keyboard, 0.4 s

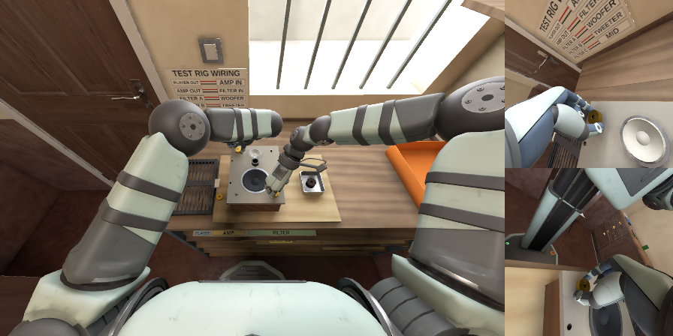R 78 511 253, -1 100 0, -70 -1 -71, 12, tips 13 22 105, 13 57 106, 6 37 62, -8 34 55. L -58 511 446, 0 100 0, 76 0 -66, 12, tips 12 -22 104, 12 -58 105, 5 -36 62, -8 -34 55. Base. Head 0 55. Camera 636, 0 82 57, 100 0 0

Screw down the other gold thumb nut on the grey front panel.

R> e12 x12 thumb 1 12 -4 index 2 -13 -5 middle 0 0 -3 ring 0 0 -2 L> w1 e12 x12 thumb 1 -13 -3 index 2 10 -3 middle 0 0 -3 ring 0 0 -2
